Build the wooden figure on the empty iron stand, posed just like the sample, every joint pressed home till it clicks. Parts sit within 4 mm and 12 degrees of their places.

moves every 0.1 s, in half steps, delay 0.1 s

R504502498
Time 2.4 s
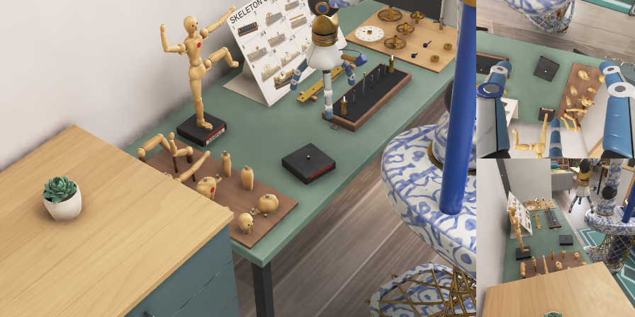C540 R538768619499600500415500448142t500418647i571541647m429541647e617679594

B500502501
B501508505
B502516510
B504525515
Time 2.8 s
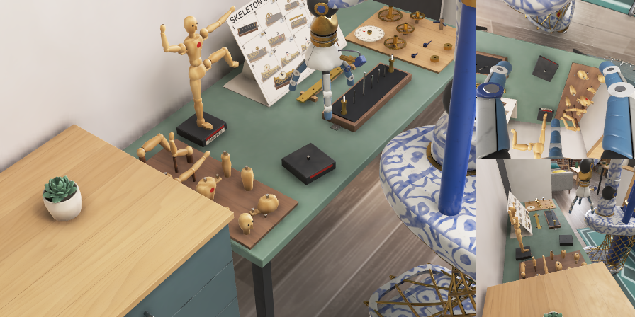C540 R536768617499600500415499447142t500418647i571541647m429541647e616679594

B505532519
B505539523
B505545527
B506550530
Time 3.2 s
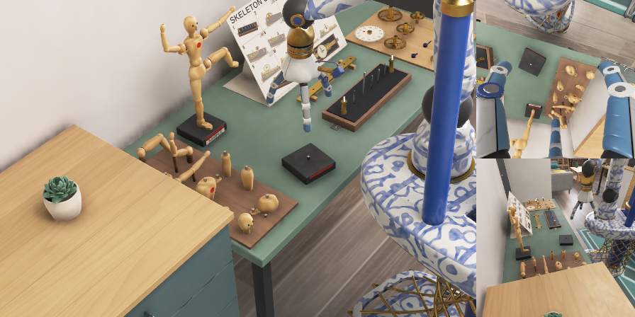C540 R521768606499600500419499442142t500418647i571541647m429541647e603679588

B507554533
B507556534
B507557534
B507557534
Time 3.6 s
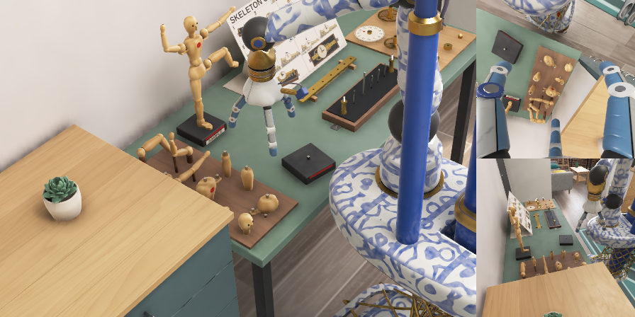C540 R495768582499600500425500434142t500418647i571541647m429541647e578679572

B507556534
B506553532
B506548529
B505543526
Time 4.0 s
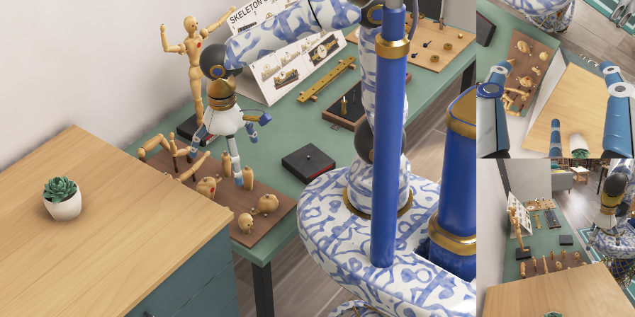C540 R476768560499600500432500427142t500418647i571541647m429541647e558679558

B504537522
B503530518
B503522513
B501514508
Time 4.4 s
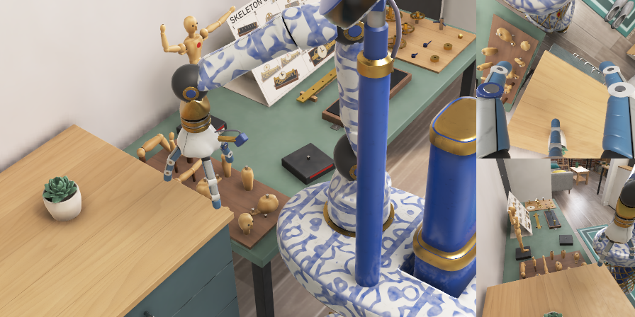C540 R466768547499600500436500424142t500418647i571541647m429541647e549679550

hold
hold
hold
hold
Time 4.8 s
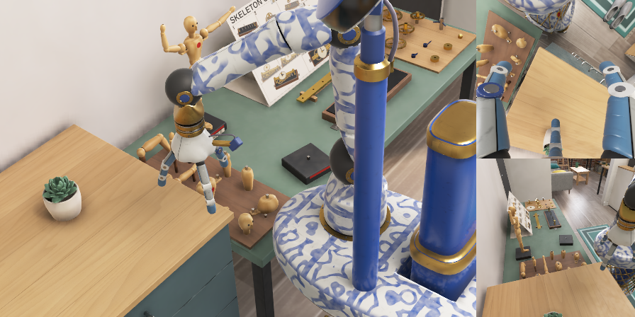C540 R464768545499600500436500423142t500418647i571541647m429541647e545679547

R503504500
R504510512500502500500t500506500i495497500m505497500
R503516527500504500500t500512500i490494500m510494500
R503528541500506500500t500511500i490494500m510494500
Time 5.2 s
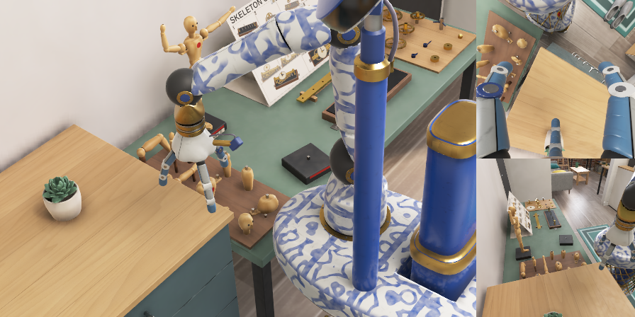C540 R464769547500600500436500423141t500422647i568539647m432539647e545679547

R502536553500508500500t500509499i491495499m509495499
R502540560500508500500t500506500i491495500m509495500
R503542561502510501500t500505500i490495500m510495500
R503542558502510501500t500506500i490494500m510494500
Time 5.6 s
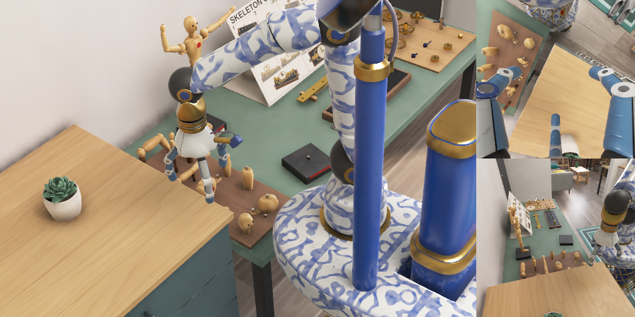C540 R464777560500600500431499428111t500434647i554531647m446531647e541679549

R503542558502508501500t500507500i490494500m510494500
R502540560500508500500t500508500i490494500m510494500
R502540560500508500500t500508500i490494500m510494500
R502540560500510503500t500508500i490494500m510494500
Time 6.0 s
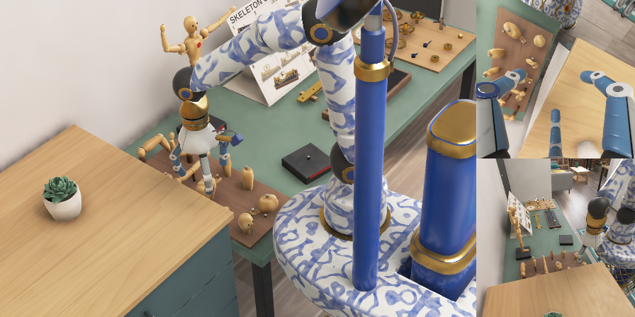C540 R464785572500600499427500432090t500442647i544525647m456525647e537680552

R503540558500510503500t500508500i490494500m510494500
R504534550502508501500t500509500i489494500m511494500
R502528538t500510500i489494500m511494500
R501522526502504501500t500512500i489494500m511494500
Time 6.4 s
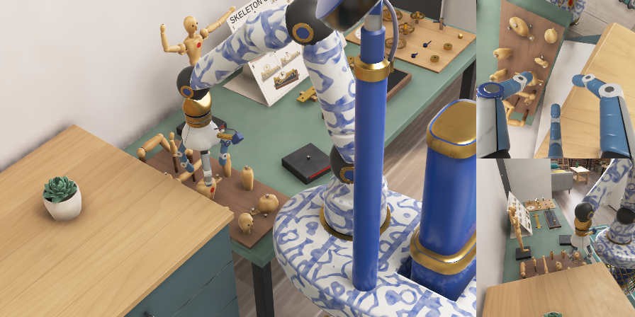C540 R464793583499600499423499436065t500452647i532518647m468518647e530682556

R503516517t500512500i489494500m511494500
R502514511t500512500i489493500m511493500
R500514510500502500500t500513500i495497500m505497500
R500514510t500512500i495497500m505497500
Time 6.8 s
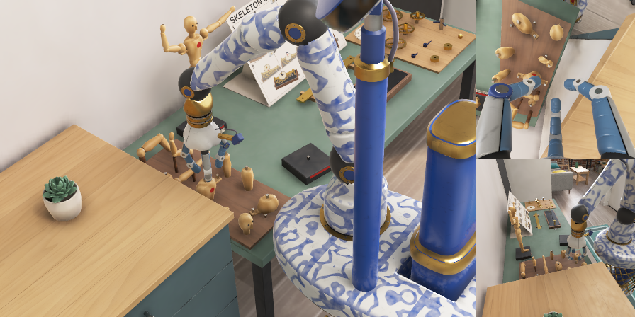C540 R464796587499600499422499437036t500467647i519511647m481511647e527683558

R503514510t500513500
R504516508502502501500t500502499i494496498m506496498
R503516507t500502500i499499500m501499500
R501516506t500502499i499499499m501499499
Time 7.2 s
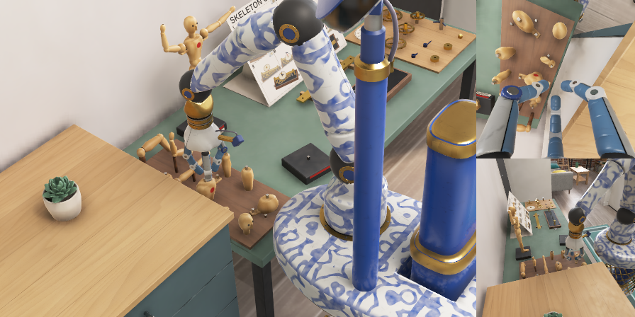C540 R464799590499600500421499438022t500478646i515508646m485508646e525684559

R502516504t500507499i495498498m505498498
R502518504500502500500t500502500i501501500m499501500
R502518504t500501500i499500500m501500500
R502518504t500499501i503502501m497502501
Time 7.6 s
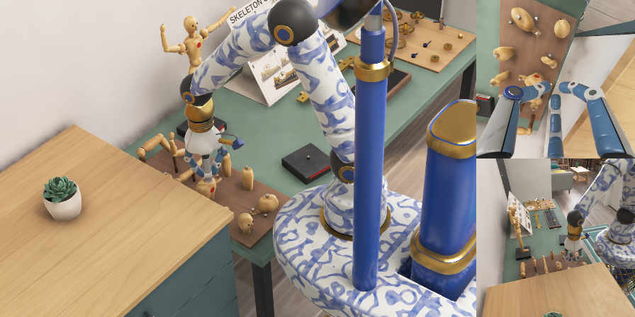C540 R464803591499600499421499439017t500482646i513508646m487508646e522685561

R503518502
R502520501
R503518500
R503518500
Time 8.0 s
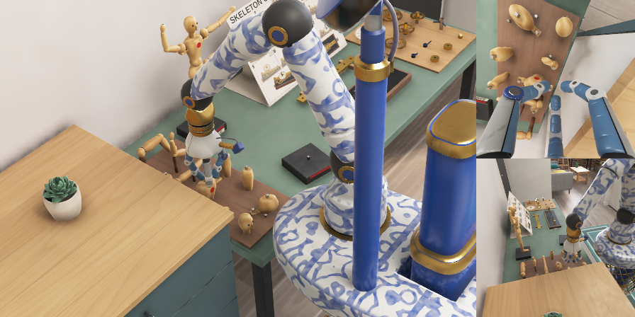C540 R464807592499600499421499439020t500481647i515509646m485509646e520686562

R503518500
R503520500
R503520500
R504520498
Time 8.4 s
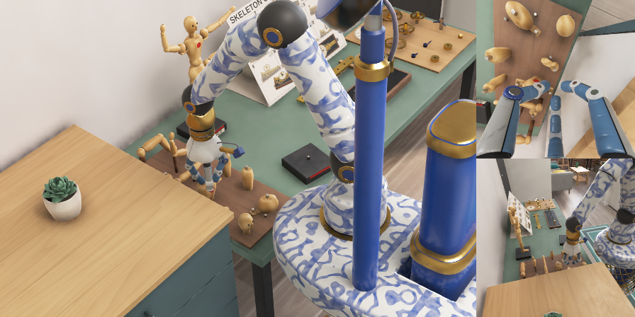C540 R464811592499600500421499439021t500481647i515509646m484509646e517688564

R502518497
R501518498
R501518498
R503520500
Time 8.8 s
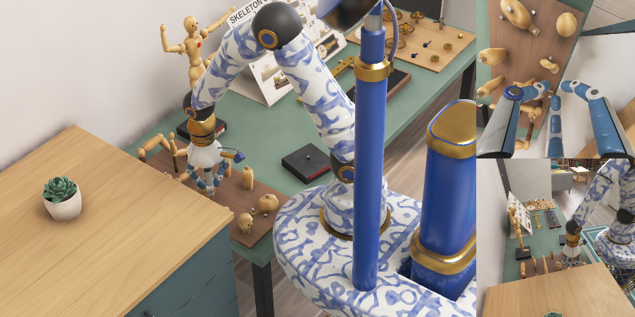C540 R464815592499600500421499439021t500481647i515509646m484509646e514689565

R501520498
R502518497
R502518497
R503518500
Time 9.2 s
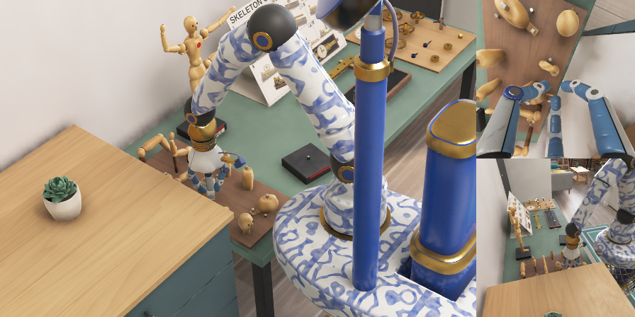C540 R464818592499600500421499439021t500481647i515509646m484509646e512690566

R503520500
R502520497
R502518497
R501518498
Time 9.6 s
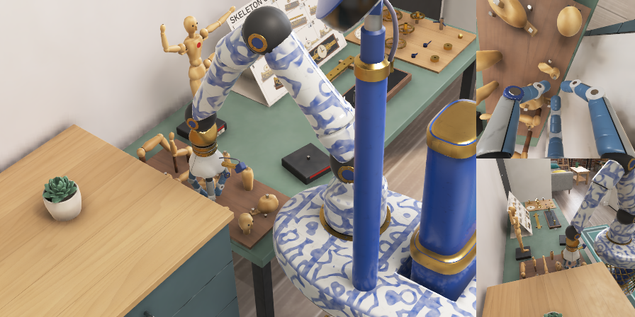C540 R464823592499600500421499439021t500481647i515509646m484509646e509692567

R501518498
R501520498
R504518498
R503518500
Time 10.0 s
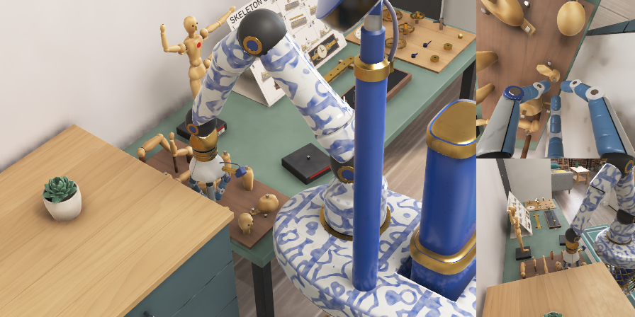C540 R464826592499600500421499439021t500481647i515509646m484509646e507694568

R501516498
R501510498
hold
hold
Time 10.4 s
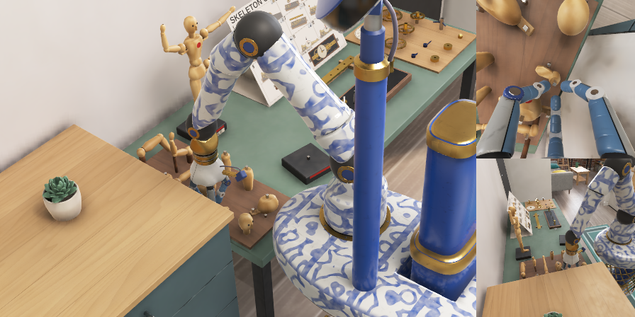C540 R464829592499600500421499439021t500481647i515509646m484509646e505696569

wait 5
R502502497
hold
hold
hold
R506510499
R507520500
R506526499
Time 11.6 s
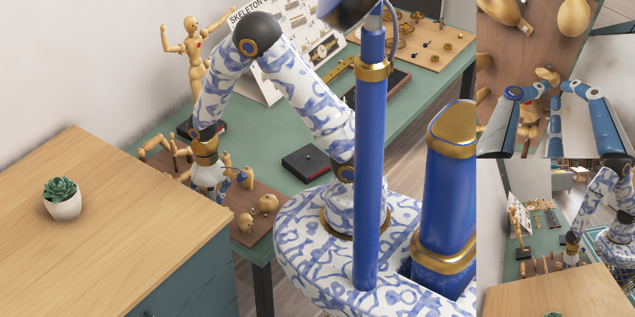C540 R464830592499600500421499439021t500481647i515509646m484509646e505696569

R504524498
R504514498
hold
hold
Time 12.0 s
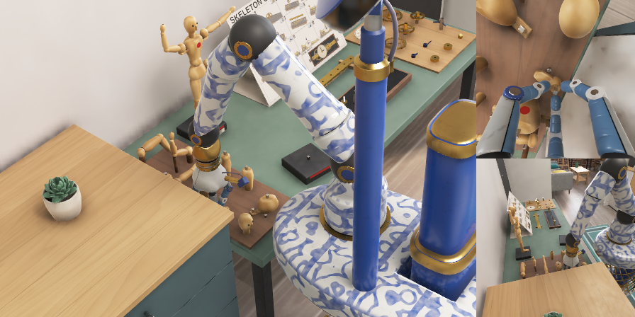C540 R465834592499600500421499439021t500481647i515509646m484509646e503698571

R501502498
R501502498t500503500i498499500m502499500
Rt500505500i496498500m504498500
Rt500506500
Rt500505500i496497500m504497500
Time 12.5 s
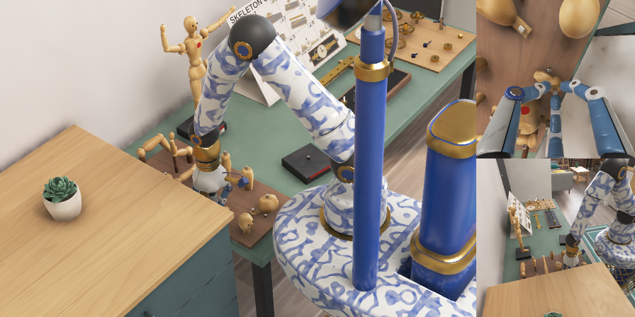C540 R464834592499600500421499439015t500485647i513508647m487508647e502698571

Rt500505500i496497500m504497500
Rt500506500i496497500m504497500
Rt500501499i499499499m501499499
Rt500505497i494496496m506496496
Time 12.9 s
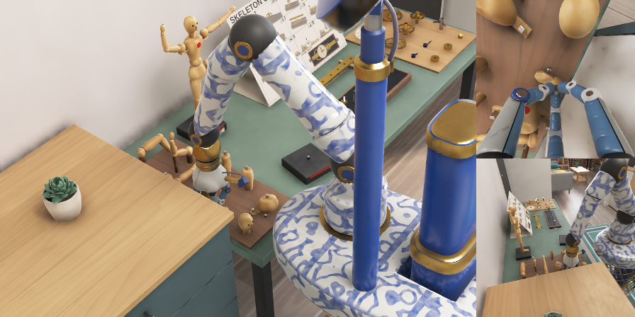C540 R464834592499600500421499439007t500490647i511506647m489506647e503698571

R501500498t500507496i490494494m510494494
R501492498t500508496i490494494m511494494
R503478500i489494494m511494494
R504460498t500508496i487494493m512494493
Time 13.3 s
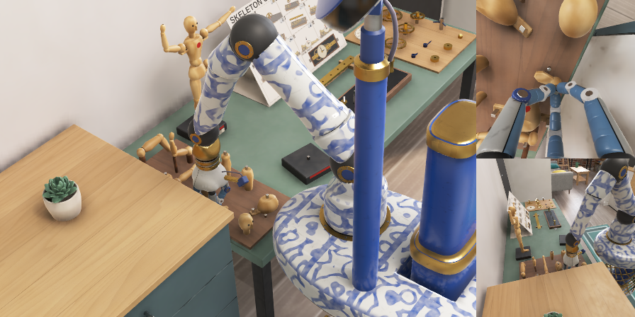C540 R464832592499600500421499439005t500492646i510505646m490505646e503698571

R503440500
R509416504500506500500e533474482
R522404513500516500500
R554426534498538499500
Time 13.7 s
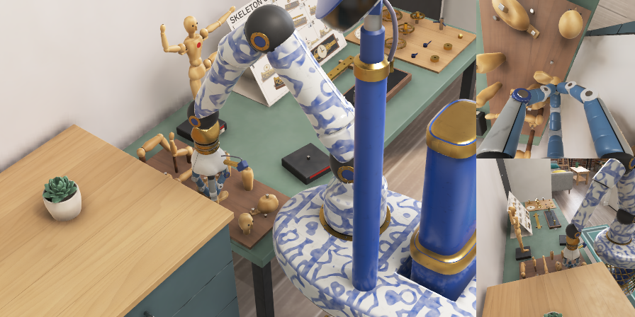C540 R466815594498600500418499443004t500492646i510505646m490505646e515689565

R583460556498558499500
R597486567500570497500
R602496570500572497500
R602502570500574497500
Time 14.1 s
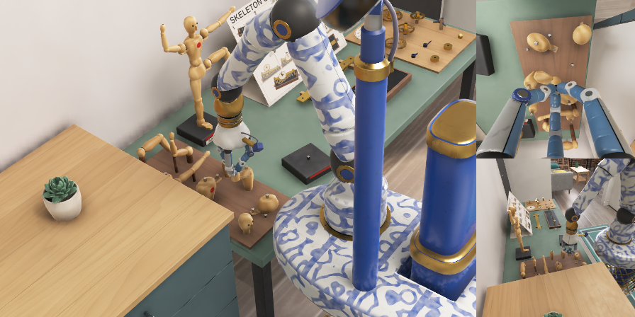C540 R485810607499600499401499486004t500492646i510505646m490505646e526685566

R604504571501574498500
R604504571501574498500
R605504570501572498500
R602504570500572497500
